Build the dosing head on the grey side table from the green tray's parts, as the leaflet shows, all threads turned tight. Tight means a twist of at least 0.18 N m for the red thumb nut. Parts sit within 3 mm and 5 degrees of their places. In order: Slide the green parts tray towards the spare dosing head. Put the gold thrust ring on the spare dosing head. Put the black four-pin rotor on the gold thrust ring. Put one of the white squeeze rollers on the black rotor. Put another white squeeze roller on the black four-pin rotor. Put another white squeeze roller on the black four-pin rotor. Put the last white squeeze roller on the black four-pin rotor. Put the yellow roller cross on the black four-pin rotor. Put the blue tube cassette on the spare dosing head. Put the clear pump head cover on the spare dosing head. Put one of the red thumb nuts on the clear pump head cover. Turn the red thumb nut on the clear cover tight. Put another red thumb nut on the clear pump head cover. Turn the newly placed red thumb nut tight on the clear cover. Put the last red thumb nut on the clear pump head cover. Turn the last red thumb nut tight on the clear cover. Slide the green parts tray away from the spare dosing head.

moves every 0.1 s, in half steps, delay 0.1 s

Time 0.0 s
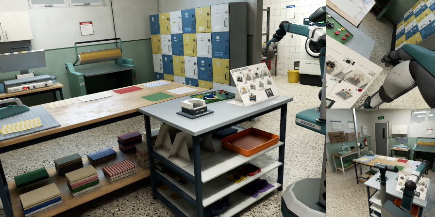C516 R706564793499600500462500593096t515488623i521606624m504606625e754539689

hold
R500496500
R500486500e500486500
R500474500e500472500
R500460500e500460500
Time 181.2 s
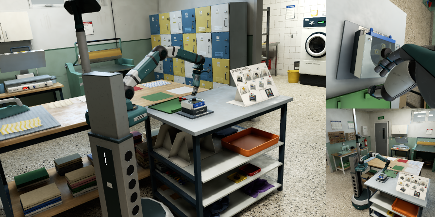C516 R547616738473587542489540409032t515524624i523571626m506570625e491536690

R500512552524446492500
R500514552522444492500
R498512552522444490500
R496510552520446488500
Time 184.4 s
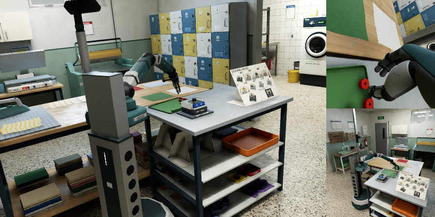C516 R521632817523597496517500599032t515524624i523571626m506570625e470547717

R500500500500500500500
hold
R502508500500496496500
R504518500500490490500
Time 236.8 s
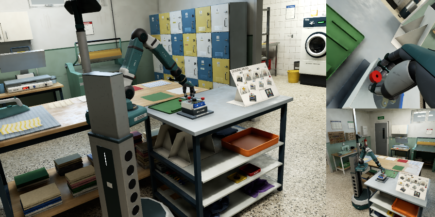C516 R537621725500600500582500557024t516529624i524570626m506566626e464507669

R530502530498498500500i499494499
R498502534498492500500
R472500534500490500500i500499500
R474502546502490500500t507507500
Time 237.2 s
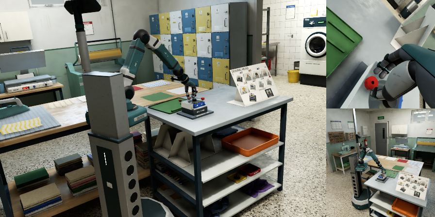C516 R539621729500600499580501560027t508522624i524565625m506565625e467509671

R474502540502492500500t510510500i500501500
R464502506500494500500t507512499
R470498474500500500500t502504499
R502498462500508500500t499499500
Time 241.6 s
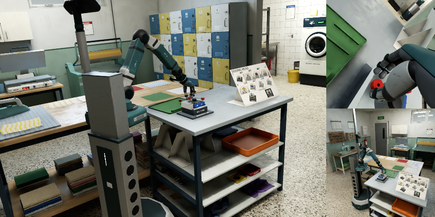C516 R537622732500600500579500562029t511521625i524565625m506565625e466509672

R464500490t505509499
R484498466500504500500t500501500
R518498460500508500500t498498500
R530502454500512500500
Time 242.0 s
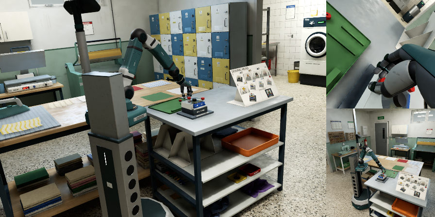C516 R533622730500600500579499562020t517531624i524565625m507567626e463507671

R526502450500512500500
R532500480
R538502518498500500500
R516502534498494502500i499496499
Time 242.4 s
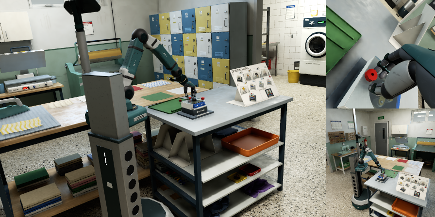C516 R540622725501600501582499557022t516528624i524566626m506565625e465507669

R482500532500492500500i500499500
R470500540502490500500t505506500
R478500550502490500500t509507500i500501500
R492500540t509511499
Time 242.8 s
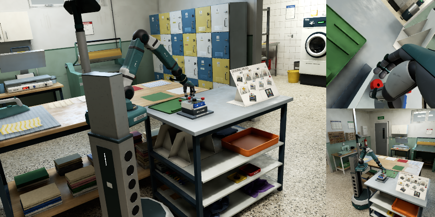C516 R537622732500600500579500562029t511521625i524565625m506565625e466509672

Rt505509499
R498498502t500501500
hold
R500500502500498498500t498493500i500504500m500504500
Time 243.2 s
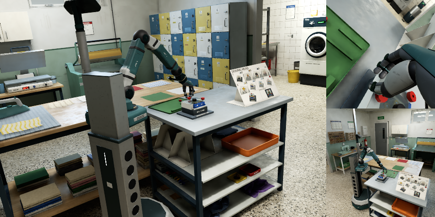C516 R536622736500600500578500563020t517530624i524565625m506565625e466509674

R498500496496492496500
R494500490492486492500t499496500m500504500
R492500488490480488500
R492500486488476486500
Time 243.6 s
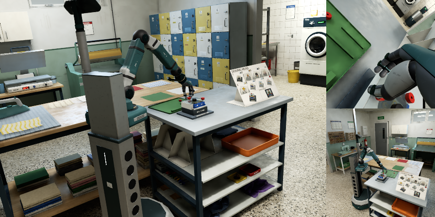C516 R536622734504600497573499568030t515524624i524569625m506569625e466509673

R494500486488476484500
R496500486486476484500
R498500486486476484500
R500500488486476486500
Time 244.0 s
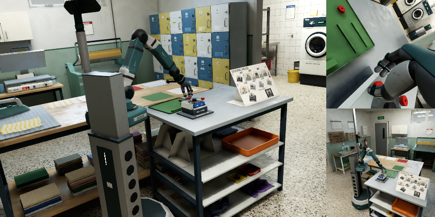C516 R535622731517598490560498580030t515524624i524569625m506570625e464508672

R502500490488480488500
R502502492492486490500
R502502496496492494500
hold
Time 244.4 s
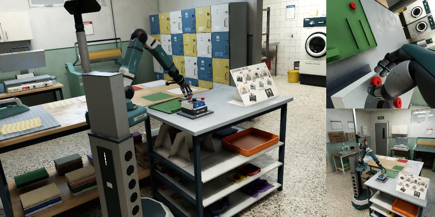C516 R536622729526595485549500587030t515524625i524569625m506570625e463507671

hold
hold
R500500496
R502500492500502500500
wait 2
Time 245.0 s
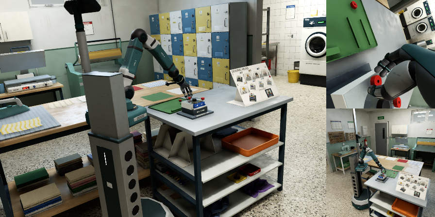C516 R536622728527595485549500587030t515524625i524569625m506570625e463507671

hold
Rt500506500i500495500m500495500
hold
Rt500506500i500495500m500495500
Rt500501500i500495500m500495500
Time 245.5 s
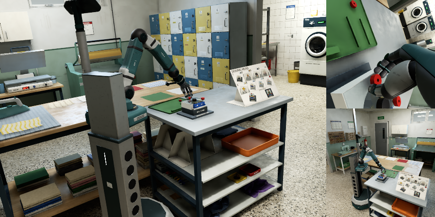C516 R536622728527595485549500587023t515528625i524566625m506566625e463507671

Ri500495500m500495500
Ri500495500m500499500
Rt500507498i500498499m500497498
Rt501518495i499495498m500493497
Rt502526491i498490496m499488495
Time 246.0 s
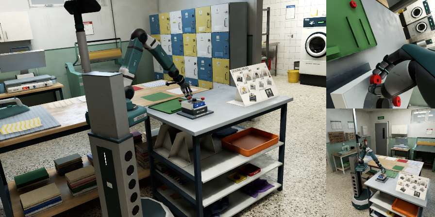C516 R536622728527595485549500587019t515528625i524561625m507563625e463507671

Rt503527490i498488496m499487494
R500498500500502502500
R502498500504512508500
R504498500510522514500
R504498500512528518500
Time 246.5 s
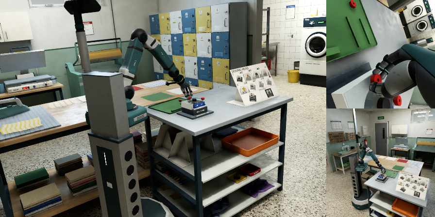C516 R536622728524596485552500586016t516530624i524560625m506563625e464507671

R502498500514528518500
R502498500514530516500
R502498500514530514500
R502498498514530514500
